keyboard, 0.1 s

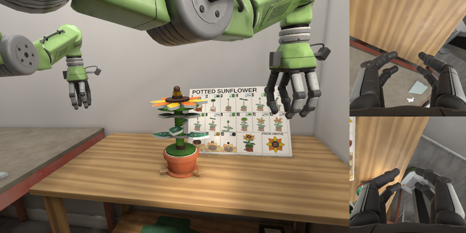R 261 131 482, 0 100 0, 21 0 -98, 32, tips 19 -24 147, 18 24 147, -18 24 147, -18 -24 147. L -382 143 825, 0 100 0, 20 0 -98, 44, tips 19 30 146, 18 -30 147, -18 -30 146, -18 30 146. Base. Camera 402, -2 26 97, 100 7 0

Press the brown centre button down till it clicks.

esc
